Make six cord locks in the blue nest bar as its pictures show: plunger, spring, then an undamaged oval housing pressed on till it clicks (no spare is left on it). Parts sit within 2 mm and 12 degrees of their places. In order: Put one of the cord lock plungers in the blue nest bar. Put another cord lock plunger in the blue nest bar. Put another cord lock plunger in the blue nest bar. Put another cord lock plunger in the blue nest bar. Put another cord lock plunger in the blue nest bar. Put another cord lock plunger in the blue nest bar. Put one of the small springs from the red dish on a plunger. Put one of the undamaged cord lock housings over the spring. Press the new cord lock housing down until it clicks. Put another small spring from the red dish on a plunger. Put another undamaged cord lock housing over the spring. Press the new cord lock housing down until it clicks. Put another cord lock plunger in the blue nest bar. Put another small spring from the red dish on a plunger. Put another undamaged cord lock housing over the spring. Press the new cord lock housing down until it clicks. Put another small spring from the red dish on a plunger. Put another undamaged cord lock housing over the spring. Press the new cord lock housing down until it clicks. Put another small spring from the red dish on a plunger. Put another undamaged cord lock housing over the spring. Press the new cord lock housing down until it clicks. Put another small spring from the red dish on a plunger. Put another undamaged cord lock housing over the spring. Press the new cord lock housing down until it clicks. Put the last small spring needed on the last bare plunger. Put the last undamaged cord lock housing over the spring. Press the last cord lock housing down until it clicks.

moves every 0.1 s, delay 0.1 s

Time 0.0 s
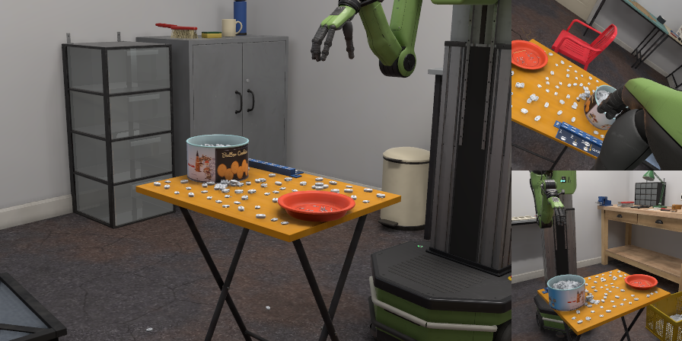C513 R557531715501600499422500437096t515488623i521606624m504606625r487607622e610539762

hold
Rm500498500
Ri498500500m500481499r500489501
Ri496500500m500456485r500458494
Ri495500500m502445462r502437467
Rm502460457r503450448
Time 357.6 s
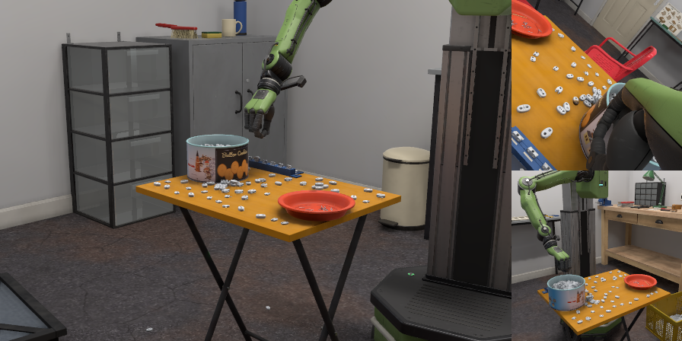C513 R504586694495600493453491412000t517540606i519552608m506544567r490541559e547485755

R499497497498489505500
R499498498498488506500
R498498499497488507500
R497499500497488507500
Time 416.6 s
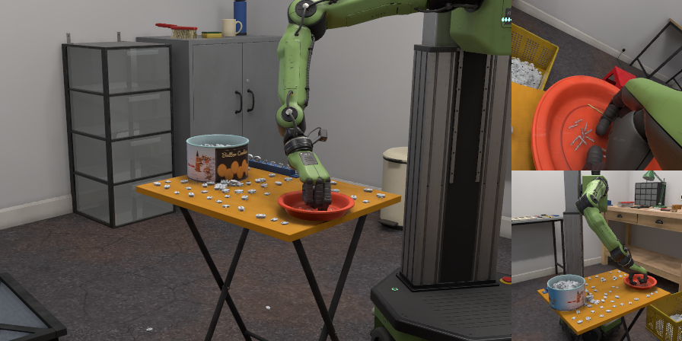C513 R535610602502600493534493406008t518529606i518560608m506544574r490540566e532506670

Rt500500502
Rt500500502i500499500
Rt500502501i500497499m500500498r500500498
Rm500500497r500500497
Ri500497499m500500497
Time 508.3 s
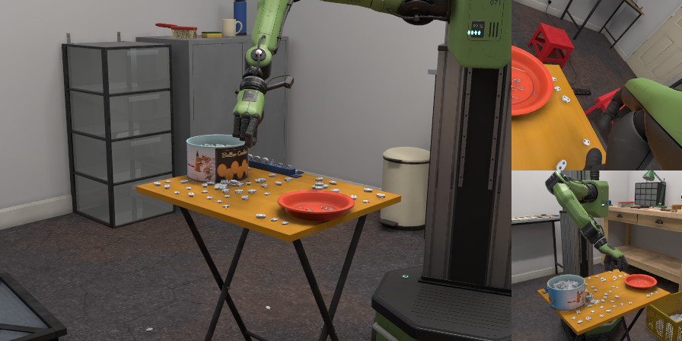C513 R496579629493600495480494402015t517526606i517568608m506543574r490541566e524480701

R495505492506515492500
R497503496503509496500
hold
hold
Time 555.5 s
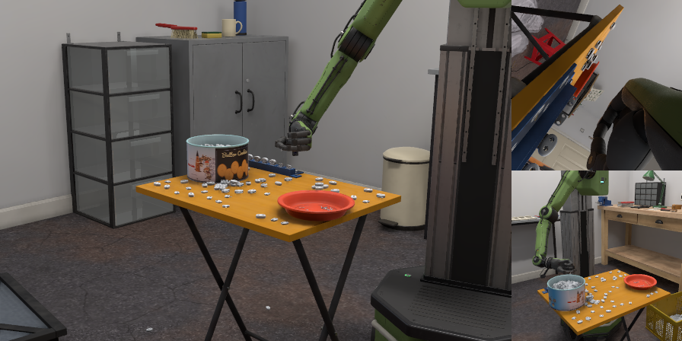C513 R517591690424504435565502424000t517540606i519552608m507544567r490542559e574523739

R500508500e500508500
R500514500e499515500
R499516500e499517500
R499510500e499511500
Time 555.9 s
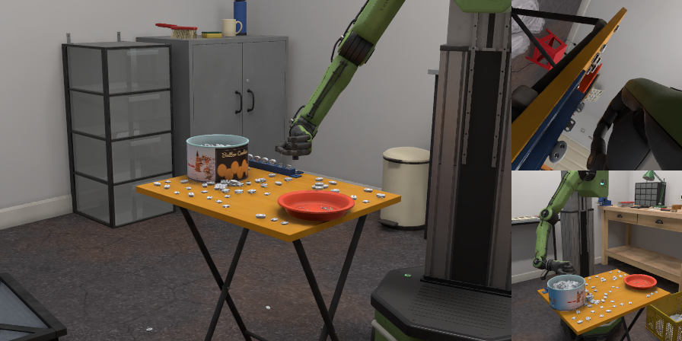C513 R518595690424504435565502424000t517540606i519552608m507544567r490542559e574527739

Re500504500
hold
hold
hold
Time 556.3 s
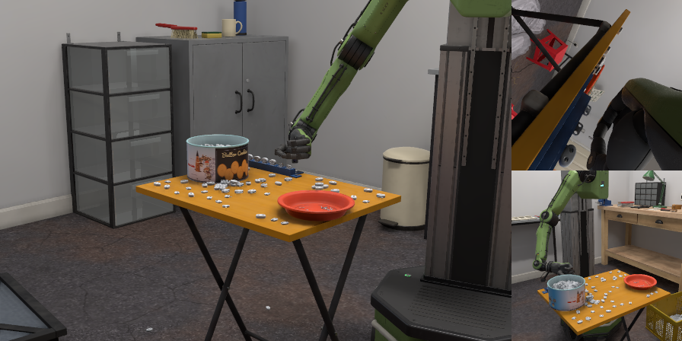C513 R517596690424504435565502424000t517540606i519552608m507544567r490542559e574529739

R500504498500501500500
R500507497501502500500
R501507498501502500500
R501505500
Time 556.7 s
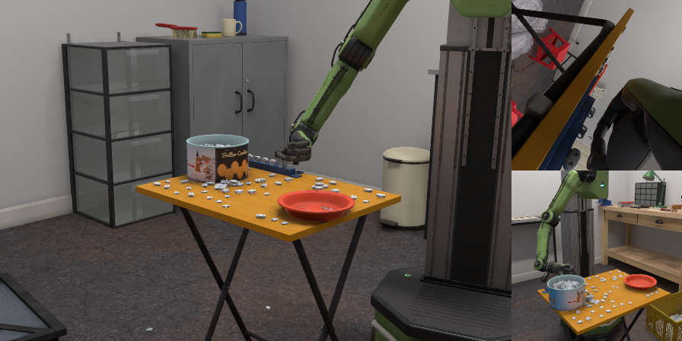C513 R517598689423505436564502423000t517540606i519552608m507544567r490542559e575530738

R500504500500501500500
hold
R500501500
hold
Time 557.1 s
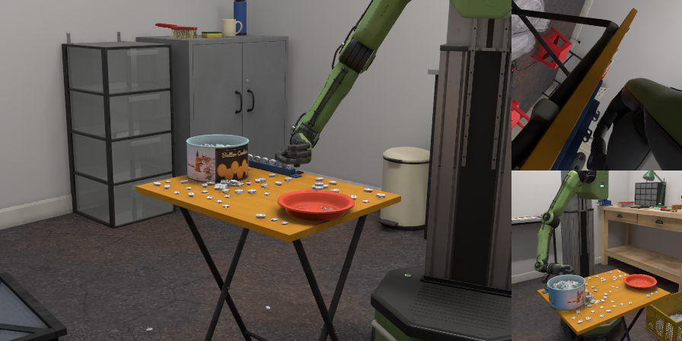C513 R517600689422505437563502422000t517540606i519552608m507544567r490542559e575531737

hold
hold
hold
R500500501501501499500
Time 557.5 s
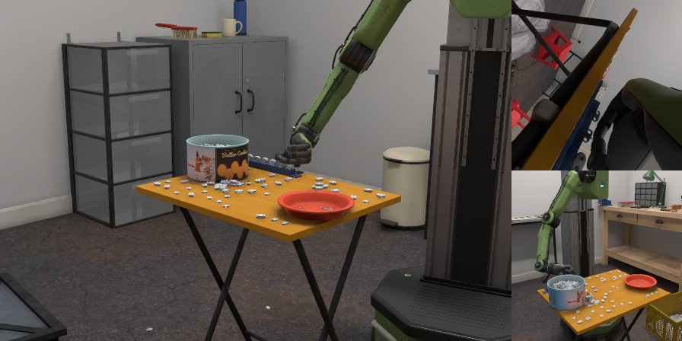C513 R517600689422505437563502422000t517540606i519552608m507544567r490542559e575532737

hold
R500500501500500500500t501502500i501497498
hold
R499500500
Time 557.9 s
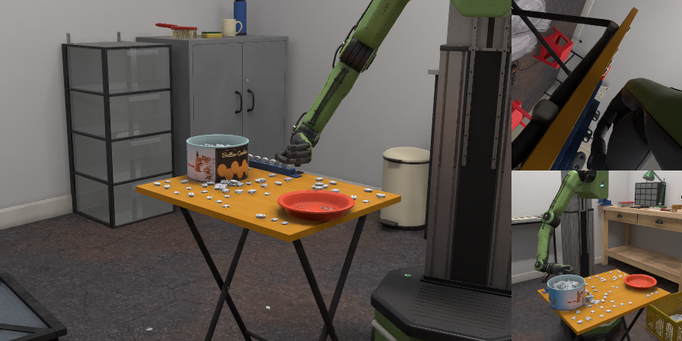C513 R517600690422506438562502422000t517540606i519552608m507544567r490542559e575531736

hold
hold
hold
hold
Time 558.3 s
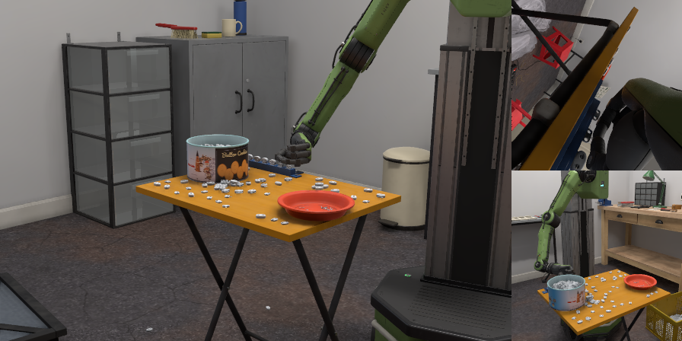C513 R517600690422506438562502422000t517540606i520552608m507544567r490542559e575531736

hold
R501501499
hold
hold
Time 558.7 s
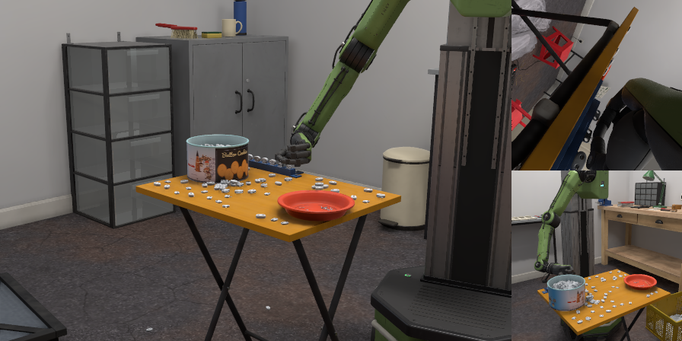C513 R517600689422506438562502422000t517540606i520552608m507544567r490542559e575531736

hold
hold
Rt500501500i500499499
Rt500499500i500501500
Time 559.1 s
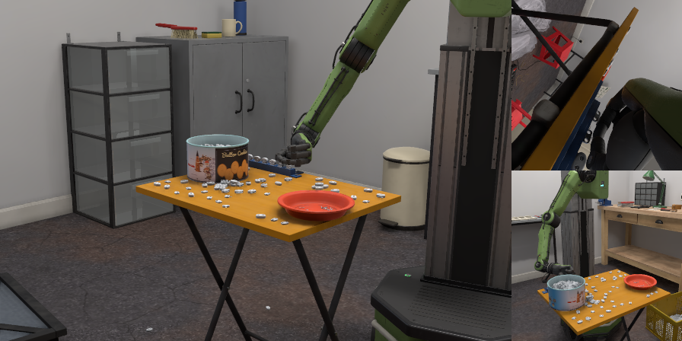C513 R517600689422506438562502422000t517540606i520552608m507544567r490542559e575531736

Rt500498500i500502500
Rt500496500i500503500
Rt500493500i499508500m500500502r500499502
Rt500495500m500500505r500499504
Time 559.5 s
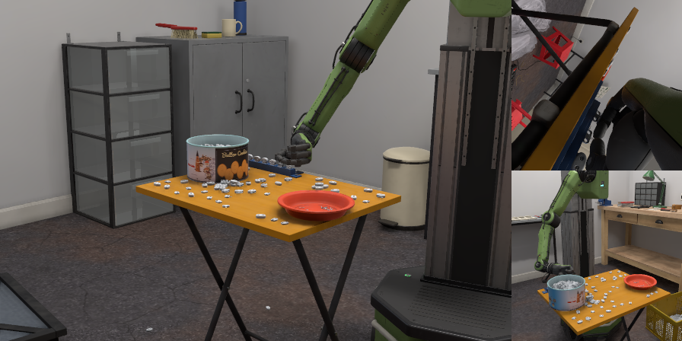C513 R517600690422506438562502422000t517537606i520555608m507544567r490542559e575531736

Ri499505500m500500505r500499505
Rm499500504r500499504
Rm499500503r500499503
hold
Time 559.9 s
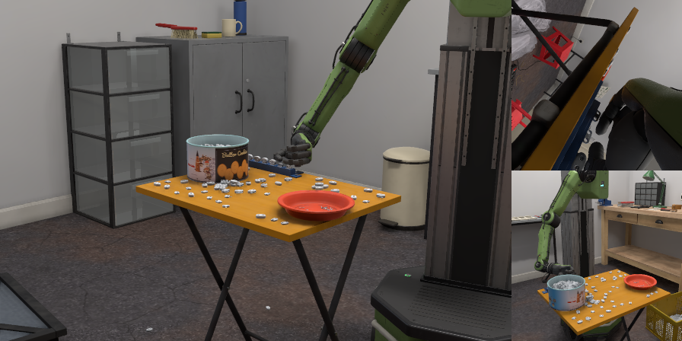C513 R517600690422506438562502422004t517533606i518561608m506544573r490540565e575531736

Rm500500501r500500501
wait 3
R500500500
R500498501
R501496501500498500500
R501492501500496500500
R501490502499495500500
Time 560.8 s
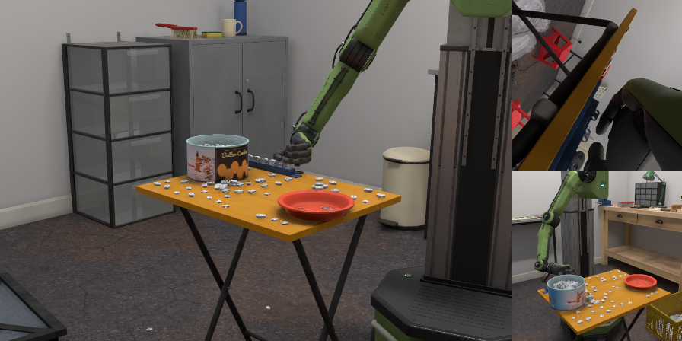C513 R517599690422506437563502422005t517533606i518561608m506544574r490540566e575530737

R501492502
hold
hold
hold
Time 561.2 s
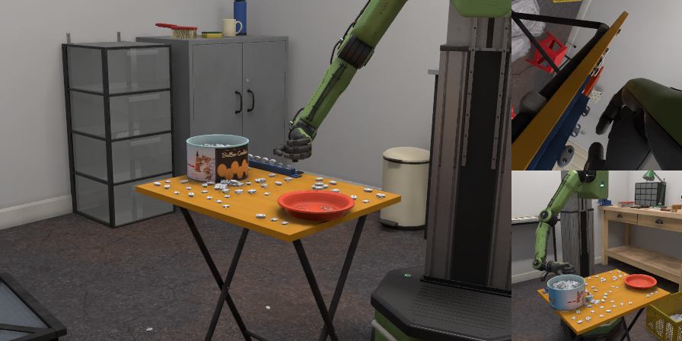C513 R518596690425505434566502425005t517533606i518561608m506544574r490540566e574528740

hold
R500496500
R500489500e500488502
R500480500e499480503
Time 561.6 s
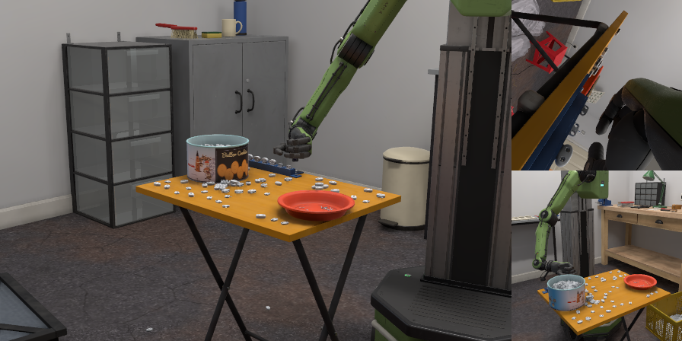C513 R518595690425505434566502425005t517533606i518561608m506544574r490540566e574528740

R501474500e499475503
R501472500500500500500e499474504
R501474500e499475503
R500478499e501478500
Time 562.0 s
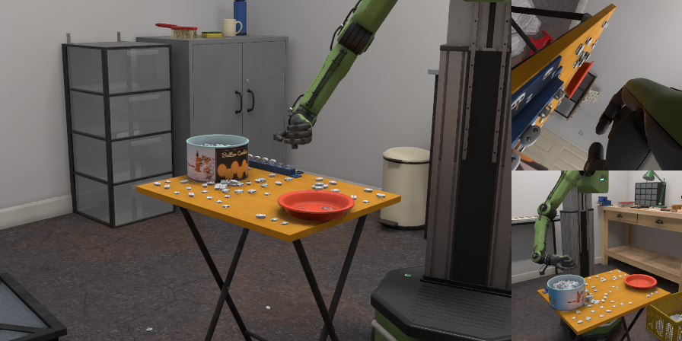C513 R518584690426505433567502426005t517533606i518561608m506544574r490540566e574519741

R501486499e501485498
hold
R500500500
hold
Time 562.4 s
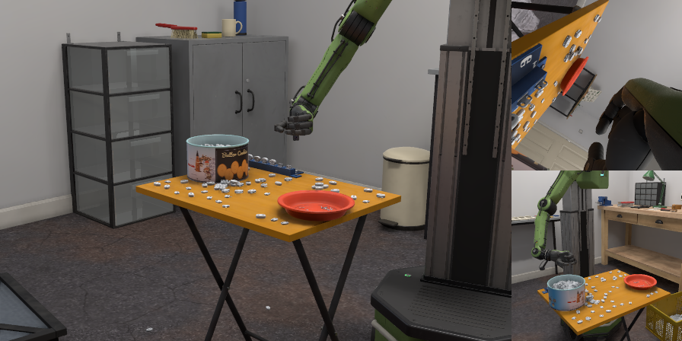C513 R518580690425505434566502425005t517533606i518561608m506544574r490540566e574512740

hold
hold
B500500502
B500500510
B500500524
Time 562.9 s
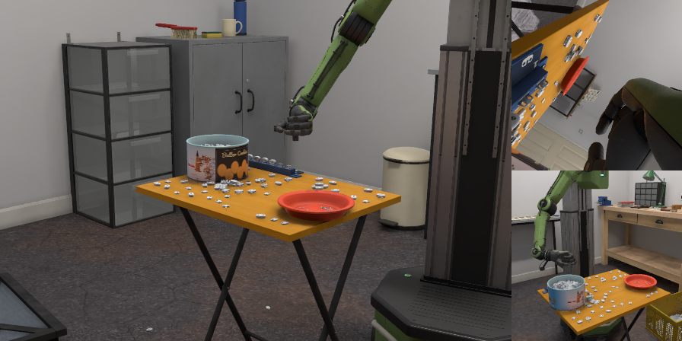C513 R518580690425505434566502425005t517533606i518561608m506544574r490540566e574512740

B500500538
B500500550
R500500498 B500500559
B500500567
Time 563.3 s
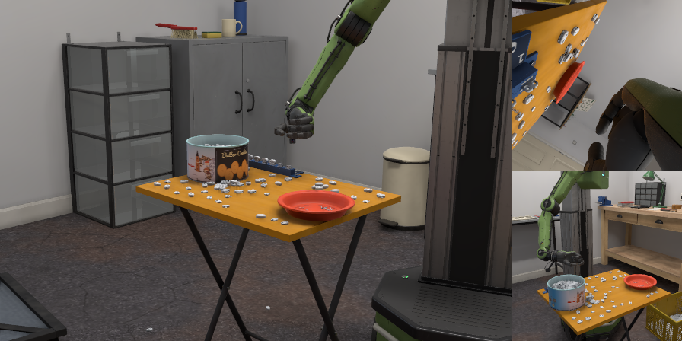C513 R519580676432505427574502432005t517533606i518561608m506544574r490540566e570512732

B500500573
B500500576
R501500500 B500500577
B500500576
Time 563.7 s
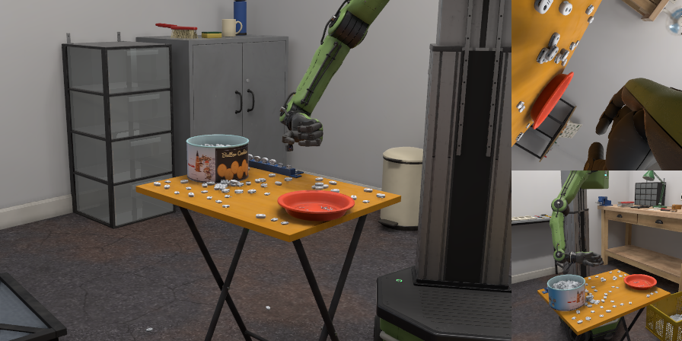C513 R526580648449505414586502449005t517533606i518561608m506544574r490540566e564512714

B500500571
B500500565
B500500557
B500500546
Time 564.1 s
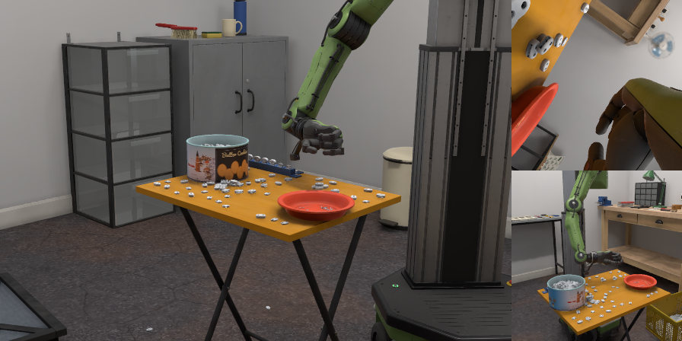C513 R539580622468505405595502468005t517533606i518561608m506544574r490540566e562512694

B500500534
R499500501 B500500521
hold
R499500501
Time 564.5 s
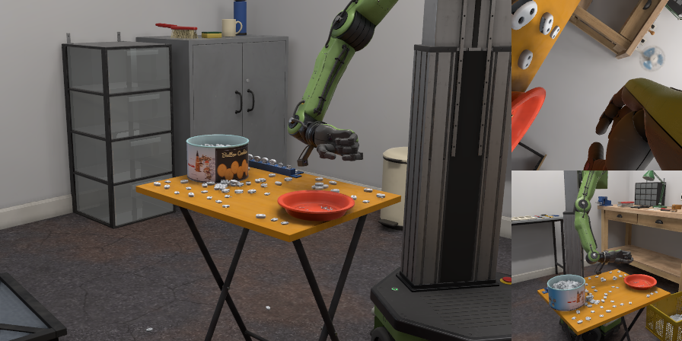C513 R547580610479505402598502479005t517533606i518561608m506544574r490540566e563512684

hold
hold
hold
R494504498505502495500t500494501i499505500
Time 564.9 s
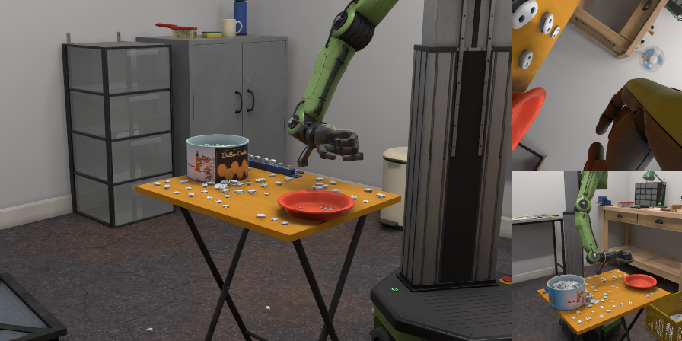C513 R547580611479505402598502479005t517533606i518561608m506544574r490540566e563512684

R486509497511505490500t500493500i499507500
R478513496516508485500t500494500
R474514496520510481500
R472514496521513480500
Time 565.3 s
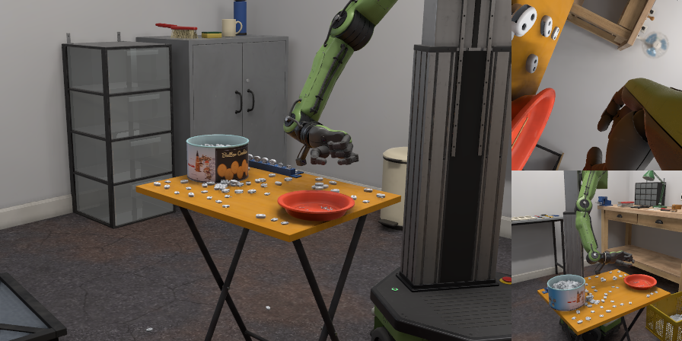C513 R541584610474522406596492472014t517527606i518567608m506544574r490540566e562512682

R471512498521514480500
R472511499520516480500
R473509500519517480500
R474507501518519480500
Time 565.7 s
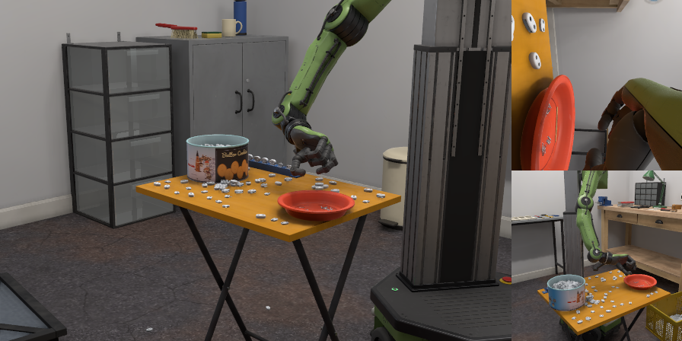C513 R529590609469557424583477449015t517526607i517568608m506544574r490540566e557508680

R475505502517520481500
R476504503516521482500
R476503506515523482500
R477502507514524483500
